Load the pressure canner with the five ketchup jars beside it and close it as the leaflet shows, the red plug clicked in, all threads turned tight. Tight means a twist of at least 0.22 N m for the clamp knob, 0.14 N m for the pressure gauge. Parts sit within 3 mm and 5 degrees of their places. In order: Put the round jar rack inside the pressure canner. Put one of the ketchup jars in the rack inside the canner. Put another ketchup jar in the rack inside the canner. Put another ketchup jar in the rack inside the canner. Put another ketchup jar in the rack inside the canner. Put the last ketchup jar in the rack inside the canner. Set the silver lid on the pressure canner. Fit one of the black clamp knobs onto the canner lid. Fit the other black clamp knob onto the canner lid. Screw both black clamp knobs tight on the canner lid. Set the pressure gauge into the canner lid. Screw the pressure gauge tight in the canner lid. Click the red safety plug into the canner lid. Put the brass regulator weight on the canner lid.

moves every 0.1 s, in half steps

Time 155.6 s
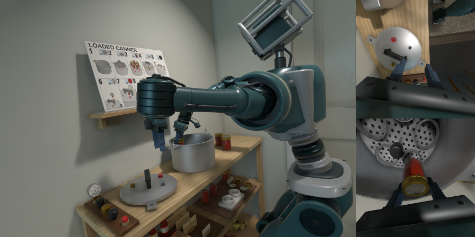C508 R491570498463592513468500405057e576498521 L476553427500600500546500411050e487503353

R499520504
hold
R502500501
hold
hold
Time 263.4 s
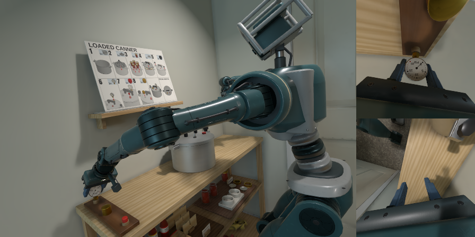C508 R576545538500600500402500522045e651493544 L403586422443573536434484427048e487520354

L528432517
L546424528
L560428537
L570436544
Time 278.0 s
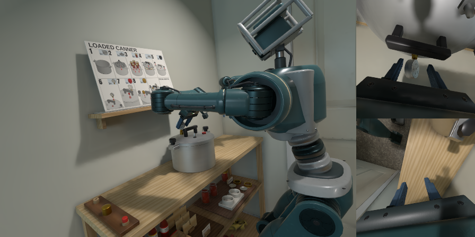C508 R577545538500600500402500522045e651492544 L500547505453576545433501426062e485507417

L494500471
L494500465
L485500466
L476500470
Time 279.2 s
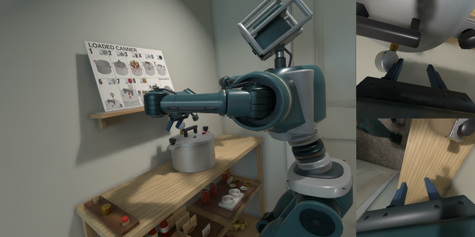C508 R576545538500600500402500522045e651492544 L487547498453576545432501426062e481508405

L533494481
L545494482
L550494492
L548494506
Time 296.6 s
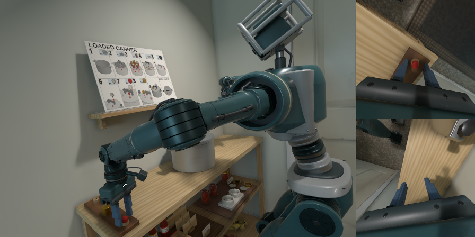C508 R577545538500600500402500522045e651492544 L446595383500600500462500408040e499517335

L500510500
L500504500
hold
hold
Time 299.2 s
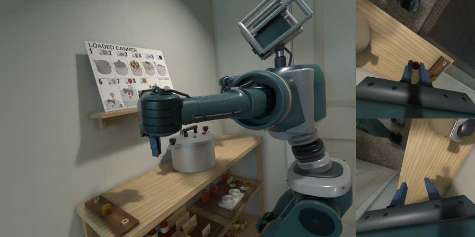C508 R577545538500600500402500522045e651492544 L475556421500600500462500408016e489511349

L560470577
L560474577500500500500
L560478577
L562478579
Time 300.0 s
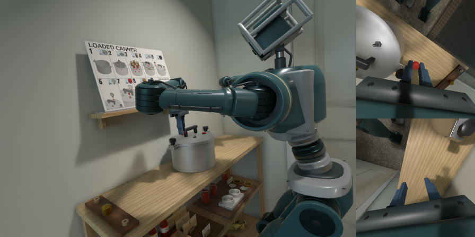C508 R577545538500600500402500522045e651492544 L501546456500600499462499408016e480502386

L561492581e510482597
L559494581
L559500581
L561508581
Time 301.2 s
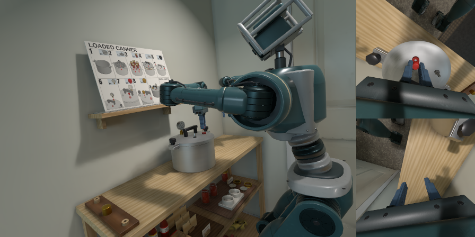C508 R577545538500600500402500522045e651492544 L529551495500600499462500408016e493501430

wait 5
L500502500
L500506500
L501512498
L501514498502498499500
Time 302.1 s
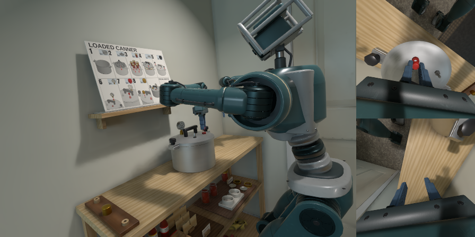C508 R577545538500600500402500522045e651492544 L529552494500600499462499408016e493502429

L500512500
L499510502
L500508500
hold
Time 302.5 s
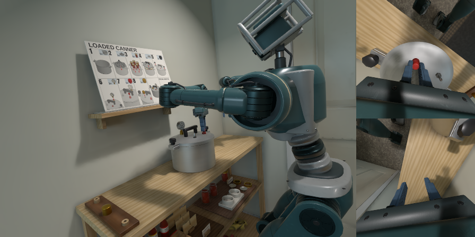C508 R577545538500600500402500522045e651492544 L530554495501600501462501407016e492503429

L498504499
hold
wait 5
L498508499
L498512499
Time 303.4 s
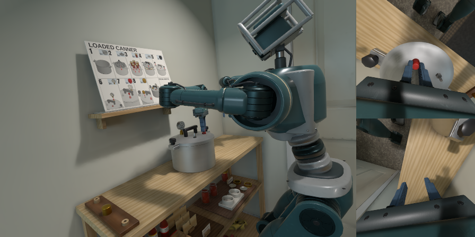C508 R577545538500600500402500522045e651492544 L530555495501600501462501407016e492503429

L498516499
L498520499
L498522499
L498526499e500502500
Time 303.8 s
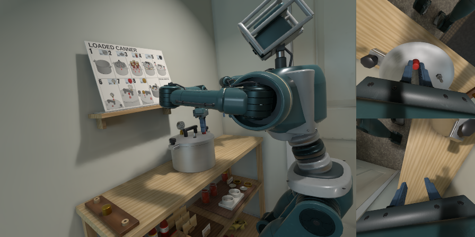C508 R577545537500600500402500522045e651492544 L530556495501600501463501407016e492504429

L498528499e498508499
L498528499e499510502
Le499512502
hold
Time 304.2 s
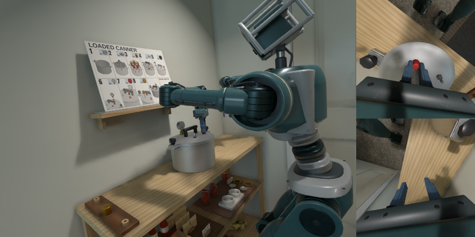C508 R577545537500600500402500522045e651492544 L530556495501600501463501407016e492503429

L498520499
L498514499
L498506499
L498498499
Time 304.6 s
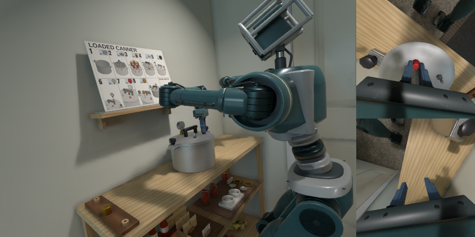C508 R577545538500600500402500522045e651492544 L530556495501600501463501407016e492503429

hold
hold
hold
hold
L500498500500500500520
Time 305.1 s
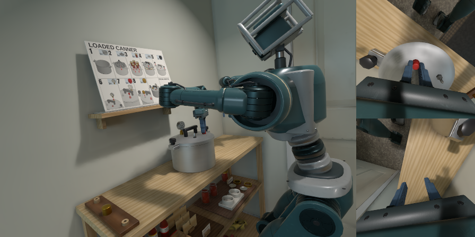C508 R577545538500600500402500522045e651492543 L529556495501600501462501407017e492503429

hold
L500498500
hold
hold
hold
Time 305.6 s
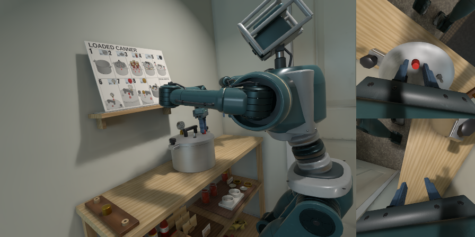C508 R577545538500600500402500522045e651492544 L529556495501600501462501407036e492503429

L492482491500500500516
L482462482
L463458464
L446466444
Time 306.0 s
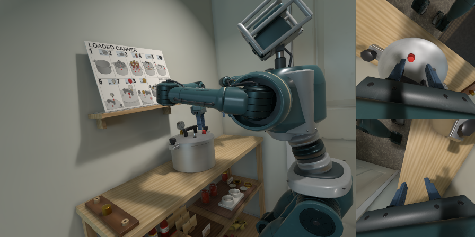C508 R577545538500600500402500522045e651492543 L527550492501600501462501407052e490500424

L433478432
L426490425
L425500423
L423504424e478504408
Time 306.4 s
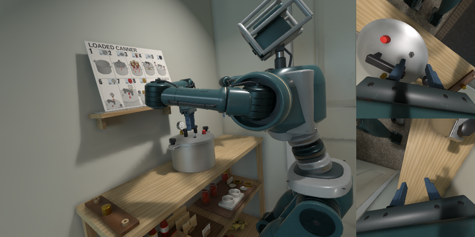C508 R577545538500600500402500522045e651492544 L510547474501600501462502407052e482501404

L420506428
L419508429
L419512429
L418514431
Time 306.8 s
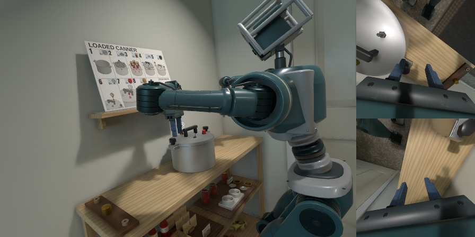C508 R577545538500600500402500522045e651492543 L492548458501600501462501407052e480504384

L420518432
L420520432
L420520432
L420522432
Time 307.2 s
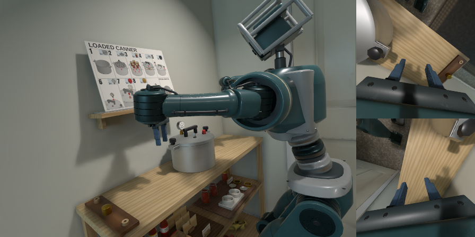C508 R577545538500600500402500522045e651492543 L474553443500600501462501407052e481508368

L420528432498500499500e514510448
L420532434e512510460
L423538437e514510462
L425542438
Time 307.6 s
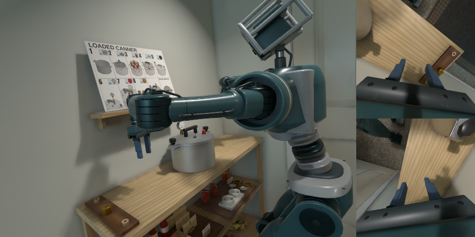C508 R577546538500600500402500522045e651492544 L457560428501600500462501407052e484511358

L427546438
L429552439
L430556441
L433560444
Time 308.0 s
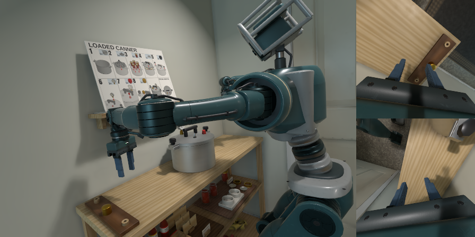C508 R577545538500600500402500522045e651492543 L441571414501600500462501407052e486514354

L435566445499502502500
L438566448
L446560457
L458548466
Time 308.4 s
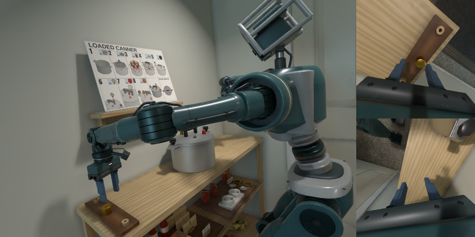C508 R577545538500600500402500522045e651492543 L428585402500600500462500408052e485518356

L475530480
L490512493
L498502499
hold
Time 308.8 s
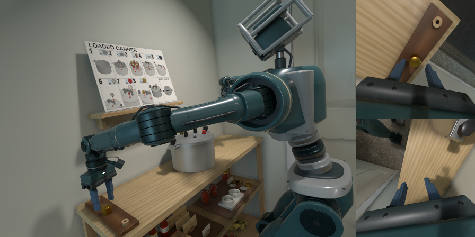C508 R577545538500600500402500522045e651492543 L424589400500600500462500408052e485520358

L500500500
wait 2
L501510502
L503522503
L501530502
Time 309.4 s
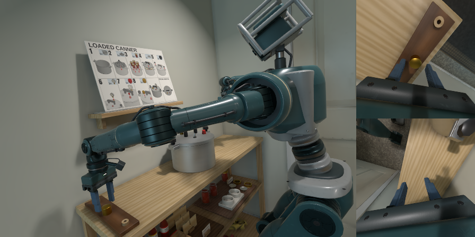C508 R577545538500600500402500522045e651492543 L424591400500600500462500408052e485520358

L500528500
L500520500
hold
L502502501
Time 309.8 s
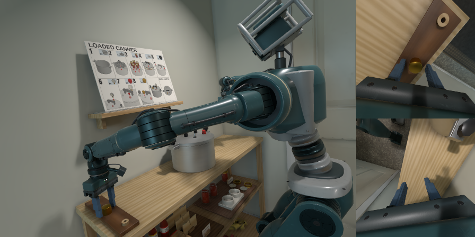C508 R577545538500600500402500522045e651492543 L424596400500600500462500408052e484522359

L500500500500500500460
L500500500500500500460
L500500500500500500460
L500500500500500500461
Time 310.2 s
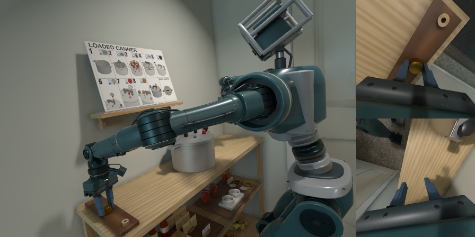C508 R577545538500600500402500522045e651492543 L424596400500600500462500408031e484522359

hold
hold
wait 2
L503478503
L508454507
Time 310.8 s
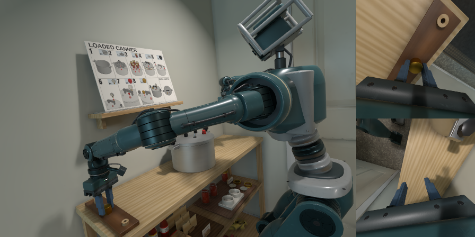C508 R577545538500600500402500522045e651492543 L425595400500600500462500408031e484521359

L519434518e505474485
L535424529500502500500e505472483
L547424539500504500500e505474483
L555430546500504500500
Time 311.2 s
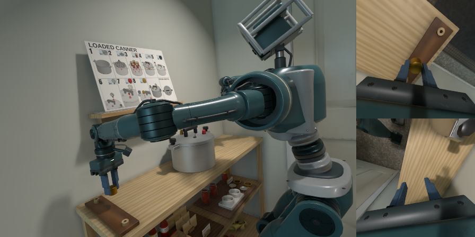C508 R577545538500600500402500522045e651492544 L432579406499600500460500408031e486516355

L562436552501504498500
L563440553501504498500
R500500500 L567446556500504500500
L568450558500504500500
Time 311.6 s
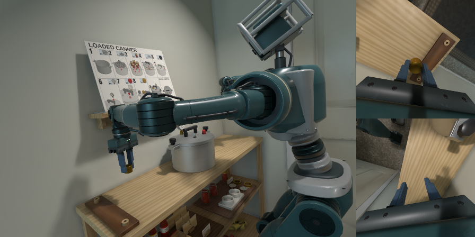C508 R577545538500600500402500522045e651492544 L446566418499600500458500409031e486513355

L569454561500506500500
L571458563501506498500
L573464564501504498500
L573468564500504500500e487480542
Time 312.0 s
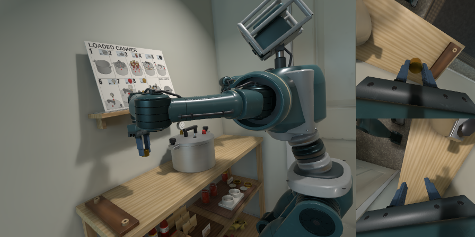C508 R577545538500600500402500522045e651492544 L459557430500600500454500411031e484511361

L575470564500504500500e487476548
L577474563500504500500
L577478563500506500500
L576480565
